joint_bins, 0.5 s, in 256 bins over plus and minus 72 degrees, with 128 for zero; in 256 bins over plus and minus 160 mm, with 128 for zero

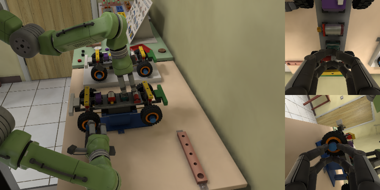R joints 16 -8 27 46 121 -134 -51, 365 -41 87, -12 98 -16, 29 19 94, 17, tips 18 -16 146, 18 17 146, -18 6 142, -18 -6 142. L joints -19 -14 59 64 40 -124 -30, 507 71 165, 17 1 -98, 1 100 1, 0, tips 18 3 145, 18 -6 145, -18 -5 145, -18 4 146. Torso joints 817. Base. Camera 431 -670 670, 14 80 -58, 99 -17 0

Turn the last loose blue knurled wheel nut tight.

129 125 145 105 123 127 221 4 128 128 128 128 128 128 128 128 128 128 128 128 128 128 128 128 128 128 128 0 128 128 128 128 128 128 128 128 128 128 128 128 128 128 128 128
